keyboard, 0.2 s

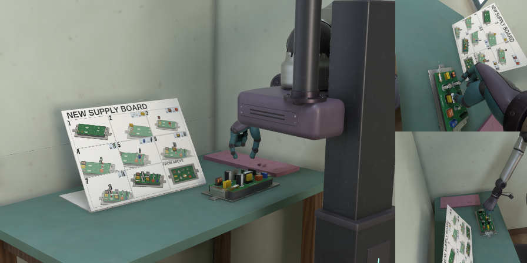R 139 391 1599, 0 100 9, -100 0 -3, 22, tips 15 21 124, 16 71 125, 7 44 71, -10 41 63, -22 40 56. Base. Camera 513, 0 20 98, 100 0 0

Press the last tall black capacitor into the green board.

> d10 r2 w5 k3 ring 0 0 2 little 0 0 1
